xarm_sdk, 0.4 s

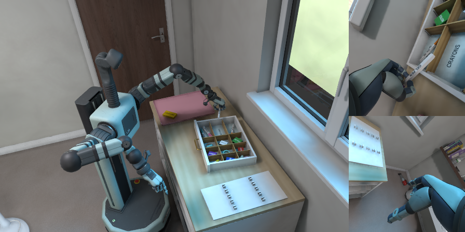R 441 -332 992, 1 0 -100, 97 -25 1, 61, tips 13 -11 103, 12 90 104, 5 37 62, -8 34 55. L 532 507 859, -4 13 -99, -98 -19 1, 4, tips 14 -26 91, 15 -48 92, 6 -37 56, -8 -34 50. Base. Camera 886 -1030 2025, -33 72 -60, 93 36 -9
right.set_servo_cartesian([440.7, -331.6, 991.9, 179.6, -0.2, 75.6])
right.set_gripper_position(644)
right.move_thumb(12.6, -10.6, 103.2)
right.move_index(12.5, 89.5, 103.6)
right.move_middle(5.3, 36.7, 62.0)
right.move_ring(-8.3, 33.6, 55.4)
left.set_servo_cartesian([531.6, 506.5, 858.8, 179.2, 8.0, -78.9])
left.set_gripper_position(38)
left.move_thumb(14.1, -26.2, 90.7)
left.move_index(15.3, -48.0, 91.8)
left.move_middle(5.6, -36.9, 56.0)
left.move_ring(-8.1, -34.1, 50.1)
base.move(0.0, 0.0, 0.0)

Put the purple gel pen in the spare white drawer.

right.set_servo_cartesian([440.7, -331.9, 991.8, 179.6, -0.2, 75.6])
right.set_gripper_position(643)
right.move_thumb(12.7, -10.2, 103.3)
right.move_middle(5.3, 36.7, 61.9)
right.move_ring(-8.3, 34.1, 55.0)
left.set_servo_cartesian([607.7, 466.9, 845.7, 178.8, 9.4, -84.8])
left.set_gripper_position(0)
left.move_thumb(14.4, -29.7, 89.4)
left.move_index(15.3, -45.1, 90.5)
left.move_middle(5.6, -36.9, 55.9)
left.move_ring(-8.2, -34.1, 50.4)
base.move(0.0, -0.1, 0.0)
